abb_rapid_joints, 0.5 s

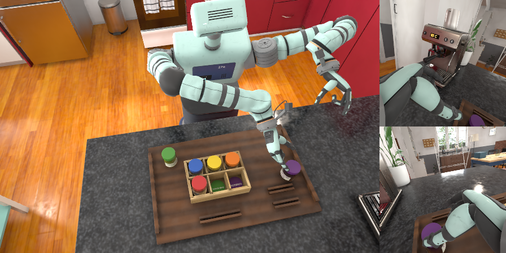R joints 135 24 -97 82 -140 69 -43, 614 175 140, 40 68 -62, 86 -51 0, 48, tips 12 -2 105, 13 80 105, 5 37 62. L joints 107 112 -57 132 -132 81 -72, 509 308 249, 68 -49 -54, -58 -82 0, 48, tips 12 2 105, 13 -80 105, 5 -37 62. Torso joints 143. Base. Camera 928 -144 856, -56 1 -83, 10 99 -5
T_ROB_R: MoveAbsJ [135.1,23.7,-97.3,82.4,-139.7,68.9,-43.1], vmax, fine, tool0;
T_ROB_R: g_MoveTo 48.3;
T_ROB_R: Set_thumb [12.4,-2.4,104.8];
T_ROB_R: Set_index [12.7,80.0,105.5];
T_ROB_R: Set_middle [5.4,37.0,62.2];
T_ROB_L: MoveAbsJ [107.5,111.6,-57.1,132.0,-131.7,81.5,-71.7], vmax, fine, tool0;
T_ROB_L: g_MoveTo 47.7;
T_ROB_L: Set_thumb [12.2,1.9,104.7];
T_ROB_L: Set_index [12.5,-80.1,105.4];
T_ROB_L: Set_middle [5.2,-36.8,62.0];
Set_torso [142.8];
Set_base [0.0,0.0,0.0];

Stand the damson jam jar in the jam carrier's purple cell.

T_ROB_R: MoveAbsJ [132.6,18.5,-97.9,76.8,-141.1,67.3,-42.4], vmax, fine, tool0;
T_ROB_R: g_MoveTo 48.8;
T_ROB_R: Set_thumb [12.3,-2.3,104.8];
T_ROB_R: Set_index [12.8,80.2,105.4];
T_ROB_R: Set_middle [5.4,37.0,62.3];
T_ROB_L: MoveAbsJ [106.8,112.2,-57.4,133.0,-133.2,82.2,-70.5], vmax, fine, tool0;
T_ROB_L: g_MoveTo 47.9;
T_ROB_L: Set_thumb [12.2,1.7,104.7];
T_ROB_L: Set_index [12.6,-79.5,105.4];
T_ROB_L: Set_middle [5.2,-36.5,61.6];
